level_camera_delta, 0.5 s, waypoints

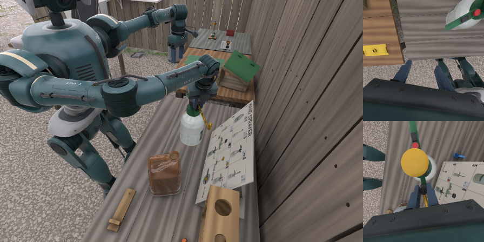R 85 476 618, -6 97 24, 98 0 21, 17. L -8 400 910, -2 100 1, -52 0 -85, 59. Base. Camera 746, 2 68 74, 100 -3 0

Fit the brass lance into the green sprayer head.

R501509499500500500483 L500500500 B500500500
